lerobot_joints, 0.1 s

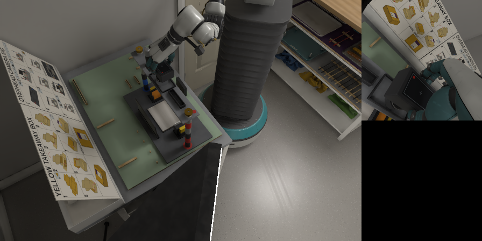R joints 54 1 76 -35 -107 21, 571 -341 1174, -20 -17 -96, 71 -71 -2, 50, tips 15 14 125, 24 79 125, 6 79 125, -10 43 56, -22 42 51. Torso joints 447. Base. Camera 1255 -101 1948, -51 -12 -85, -22 97 -1
{"j1.pos": 54.2, "j2.pos": 1.3, "j3.pos": 76.0, "j4.pos": -35.2, "j5.pos": -107.2, "j6.pos": 21.1, "grip.pos": 52, "thumb_x.pos": 15.3, "thumb_y.pos": 14.4, "thumb_z.pos": 124.5, "index_x.pos": 24.1, "index_y.pos": 79.2, "index_z.pos": 125.3, "middle_x.pos": 6.1, "middle_y.pos": 79.2, "middle_z.pos": 125.5, "ring_x.pos": -10.1, "ring_y.pos": 43.2, "ring_z.pos": 55.8, "little_x.pos": -21.9, "little_y.pos": 41.9, "little_z.pos": 51.0, "t1.pos": 446.5, "forward.pos": 0.0, "left.pos": 0.0, "turn_left.pos": 0.0}

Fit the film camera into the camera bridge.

{"j1.pos": 54.2, "j2.pos": 1.2, "j3.pos": 75.0, "j4.pos": -35.5, "j5.pos": -107.2, "j6.pos": 21.6, "grip.pos": 36, "thumb_x.pos": 18.1, "thumb_y.pos": 50.8, "thumb_z.pos": 114.3, "index_x.pos": 21.8, "index_y.pos": 60.3, "index_z.pos": 122.2, "middle_x.pos": 5.2, "middle_y.pos": 61.4, "middle_z.pos": 120.3, "ring_x.pos": -10.2, "ring_y.pos": 43.5, "ring_z.pos": 55.6, "little_x.pos": -21.5, "little_y.pos": 41.9, "little_z.pos": 51.0, "t1.pos": 446.6, "forward.pos": -0.2, "left.pos": 0.0, "turn_left.pos": 0.0}
